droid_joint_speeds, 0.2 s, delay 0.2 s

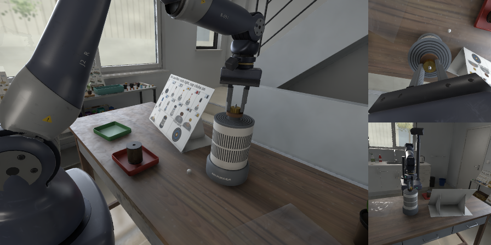R joints 6 38 62 0 80 142, 583 -54 255, -1 0 -100, -54 84 0, 30. Torso joints 570. Base. Camera 104 -372 438, 59 70 -40, 77 -64 3

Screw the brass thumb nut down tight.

[0.01, 0.00, 0.01, 0.02, -0.01, 0.03, 1.00, 0.000, 0.000, 0.000, 0.00]
